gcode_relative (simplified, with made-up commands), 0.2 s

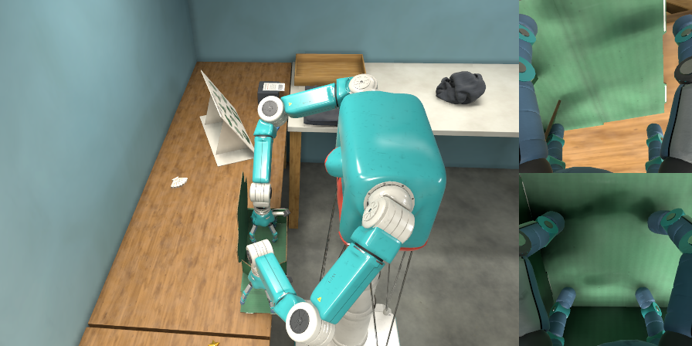R 368 -70 836, -3 0 -100, 68 73 -2, 90, tips 0 -51 123, 52 0 123, 0 52 123, -52 0 123. L 353 204 858, 1 -1 -100, -53 85 -1, 126, tips 0 73 123, 73 0 123, 0 -73 123, -73 0 123. Base. Camera 249 984 2102, 9 -74 -67, -100 -8 -4

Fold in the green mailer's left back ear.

T1 G91 G1 X-0.4 Y0.7 Z0.0 A0.0 B0.0 C0.0 S94.9
T1 M100 (middle) 0.0 -1.5 -0.7
